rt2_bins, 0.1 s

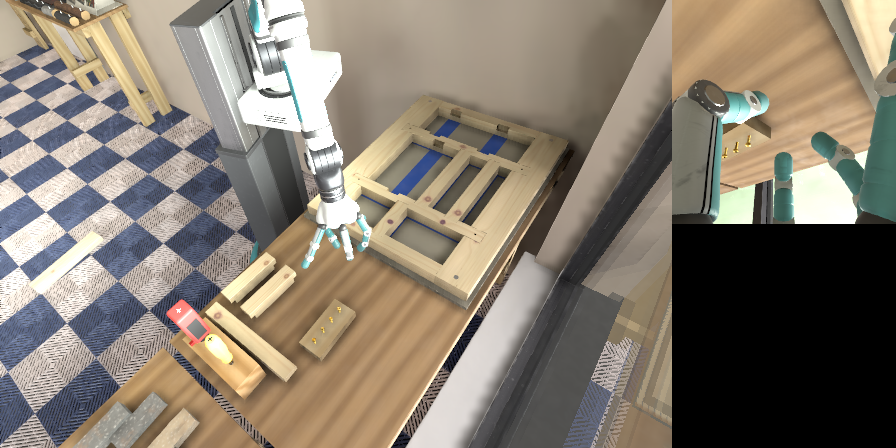R 391 -378 105, 21 -24 -95, 92 -28 28, 52, tips 0 -34 147, 111 -36 131, 20 27 146, -20 27 146, -110 -35 132. Base. Camera 663 -887 900, -32 55 -77, 92 37 -11

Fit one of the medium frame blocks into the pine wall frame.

0 116 114 128 129 132 128 172 128 128 128 128 128 128 128 128 128 128 128 128 127 127 127 128 128 128
